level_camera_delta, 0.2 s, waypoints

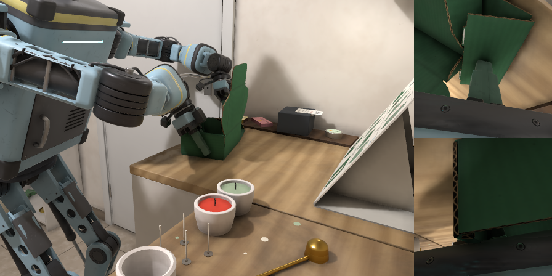R 5 310 870, 53 83 -19, 34 1 94, 9. L 77 272 1103, 14 85 -51, 30 45 84, 0. Base. Camera 1185, 0 30 95, 100 -1 0

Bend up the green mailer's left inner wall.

R499512500498500497498 L493514485517503498500 B500500500
